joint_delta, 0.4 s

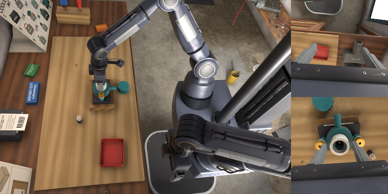R joints 6 37 15 89 -33 62 24, 514 -203 140, 0 0 -100, 0 100 0, 62. L joints -27 -9 -8 115 -21 81 23, 296 217 299, 0 0 -100, 0 100 0, 110. Torso joints 514. Base. Camera 491 411 1013, -17 -51 -84, -99 12 12

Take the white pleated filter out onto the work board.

R500501500500500499501497 B500500500
